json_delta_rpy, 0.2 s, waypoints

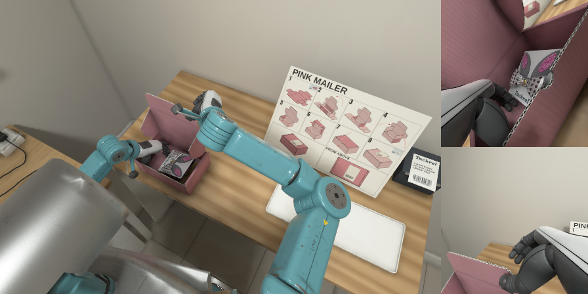R 556 25 297, 22 67 -71, 96 -26 5, 33, tips 15 23 124, 21 71 125, 4 71 125. L 520 195 17, 5 5 -100, -85 53 -2, 63, tips 14 -7 124, 21 -85 125, 4 -85 126. Base. Camera 89 -201 873, 52 18 -83, 24 -97 -6

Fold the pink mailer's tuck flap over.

{"right": {"position": {"x": 2.9, "y": 19.5, "z": -19.9}, "rotation": {"roll": -0.1, "pitch": -1.1, "yaw": 0.0}, "grip": 0.34, "thumb": {"thumb_x": 0.0, "thumb_y": 0.9, "thumb_z": -0.2}, "index": {"index_x": 0.0, "index_y": -0.2, "index_z": 0.0}}, "left": {"position": {"x": -1.5, "y": 1.0, "z": -12.0}, "rotation": {"roll": -0.3, "pitch": -0.2, "yaw": -0.2}, "grip": 0.63, "thumb": {"thumb_x": 0.9, "thumb_y": -2.5, "thumb_z": 0.5}, "index": {"index_x": -0.4, "index_y": -0.6, "index_z": 0.2}, "middle": {"middle_x": 0.0, "middle_y": 0.1, "middle_z": 0.0}}, "base": {"forward": 0.0, "left": 0.2, "turn_left": 0.0}}
